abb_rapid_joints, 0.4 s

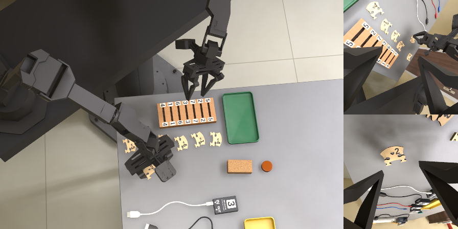R joints 29 28 98 -12 41 40, 495 -260 43, 27 -1 -96, 4 100 0, 66. L joints 53 31 78 12 29 -132, 415 -45 156, 31 -60 -74, -7 -79 61, 66. Camera 847 -496 1688, -26 22 -94, 63 78 1
T_ROB_R: MoveAbsJ [29.1,28.2,98.1,-12.2,41.1,39.7], vmax, fine, tool0;
T_ROB_R: g_MoveTo 66.0;
T_ROB_L: MoveAbsJ [53.5,31.2,78.1,11.9,29.2,-132.3], vmax, fine, tool0;
T_ROB_L: g_MoveTo 66.0;

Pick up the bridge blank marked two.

T_ROB_R: MoveAbsJ [29.0,28.2,100.3,-12.6,39.1,40.2], vmax, fine, tool0;
